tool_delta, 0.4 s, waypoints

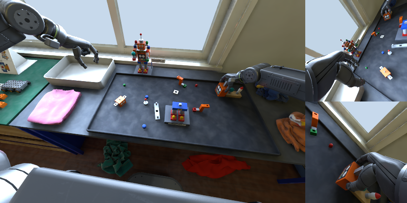R 418 474 478, 0 100 1, 1 -1 100, 53, tips 13 7 105, 20 72 105, 5 72 105, -8 34 51, -17 34 46. L -254 270 410, 1 100 0, -61 1 -79, 36, tips 13 -15 105, 20 -63 106, 5 -64 105, -8 -34 56, -18 -33 50. Base. Camera 553, 0 79 61, 100 0 0

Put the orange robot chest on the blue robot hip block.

R597446439500500442486t502524496i499487499m500487498r500500498l500500498 L500501500500500501500t500500500r500500499l500501500 B499500501
